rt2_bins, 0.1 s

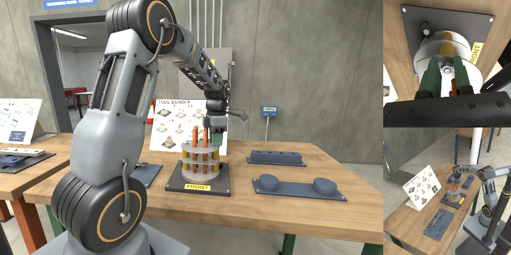R 496 -28 158, 0 0 -100, -79 -61 0, 23. Base. Camera -77 -261 392, 83 49 -28, 50 -86 -1

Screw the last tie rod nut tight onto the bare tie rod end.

0 128 128 128 128 128 128 250 128 128 128
